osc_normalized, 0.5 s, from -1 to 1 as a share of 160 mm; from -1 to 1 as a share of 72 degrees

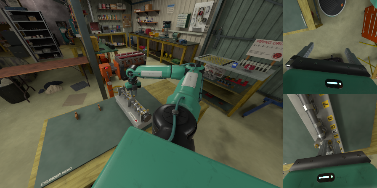R 390 -594 181, 0 0 -100, -65 -76 0, 22. L 377 296 575, -1 0 -100, -57 82 1, 110. Base. Head -66 38. Camera 89 -80 663, 32 -71 -62, -91 -41 0

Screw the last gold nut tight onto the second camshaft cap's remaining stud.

[-0.002, 0.000, -0.003, 0.000, -0.007, 0.829, 0.59, 0.000, 0.000, 0.000, 0.000, 0.000, 0.000, -1.00, 0.000, 0.000, 0.000, 0.000, 0.000]
